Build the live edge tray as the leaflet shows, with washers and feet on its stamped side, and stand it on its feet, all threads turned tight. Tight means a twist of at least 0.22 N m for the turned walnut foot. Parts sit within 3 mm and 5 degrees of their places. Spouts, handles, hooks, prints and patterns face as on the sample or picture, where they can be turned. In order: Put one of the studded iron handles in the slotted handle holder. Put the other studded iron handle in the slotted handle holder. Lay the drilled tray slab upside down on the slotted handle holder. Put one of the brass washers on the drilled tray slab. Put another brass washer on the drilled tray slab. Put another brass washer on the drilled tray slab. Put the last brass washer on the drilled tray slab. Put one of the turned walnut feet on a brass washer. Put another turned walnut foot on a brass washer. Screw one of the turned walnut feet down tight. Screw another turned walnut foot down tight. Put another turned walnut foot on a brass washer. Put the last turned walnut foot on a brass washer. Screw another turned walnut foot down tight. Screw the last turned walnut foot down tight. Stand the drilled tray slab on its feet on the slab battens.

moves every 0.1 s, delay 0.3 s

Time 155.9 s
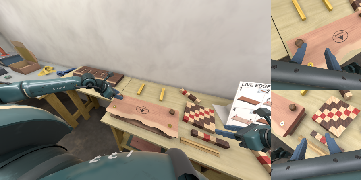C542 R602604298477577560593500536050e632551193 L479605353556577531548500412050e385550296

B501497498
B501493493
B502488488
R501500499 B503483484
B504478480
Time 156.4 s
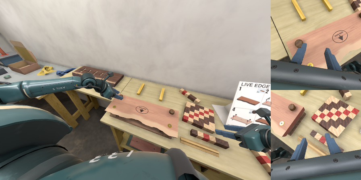C542 R602604298477577560593500536050e632551194 L479605353556577531548500412050e385550295

B505474476
B506471473
B506468470
B506466468
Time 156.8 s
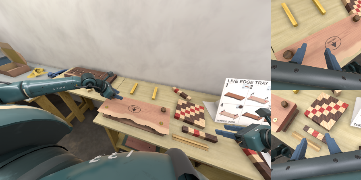C542 R602604298477577560593500536050e631551195 L479605353556577531548500412050e383550295

B506464467
B506463466
B506464466
B506465467
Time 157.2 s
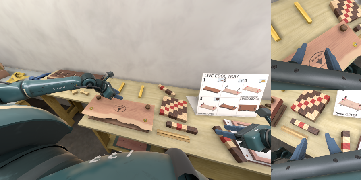C542 R602604298477577560593500536050e630551195 L479605353556577531548500412050e382550294

B506466468
B505468470
B505471473
B505474476
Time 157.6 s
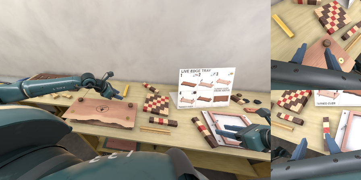C542 R602604298477577560593500536050e630551195 L479604353556577531548500412050e382550295

B504478479
B503482483
B502487488
B502492493
